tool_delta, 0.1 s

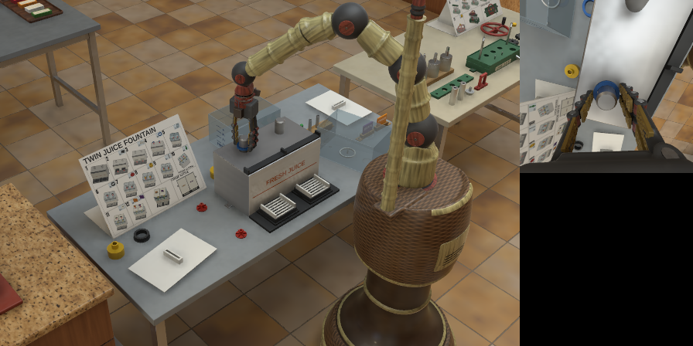R -44 1391 2008, 0 100 0, 88 0 -48, 54. Base. Camera 1616, 1 61 79, 100 -1 0

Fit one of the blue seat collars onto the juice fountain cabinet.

R501499506500500486491 B500500500
